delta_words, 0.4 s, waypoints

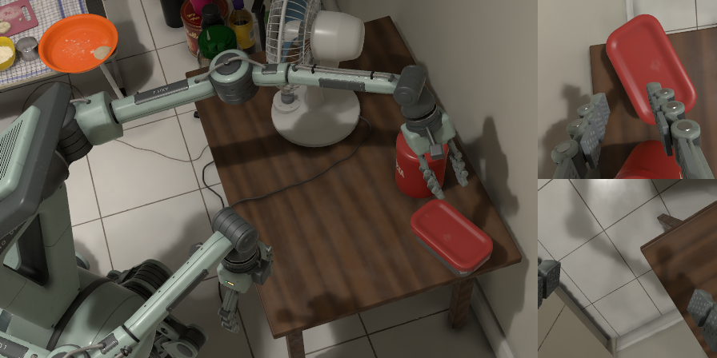R -156 1460 764, 0 100 0, 47 0 88, 116. L 232 1461 1005, 33 91 -26, -89 21 -40, 40. Camera 1652, -7 81 58, 100 8 0

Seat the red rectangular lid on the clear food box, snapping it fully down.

R right 0 L left 11 up 20 away 50 tipaway 18 cw 20 tipright 3
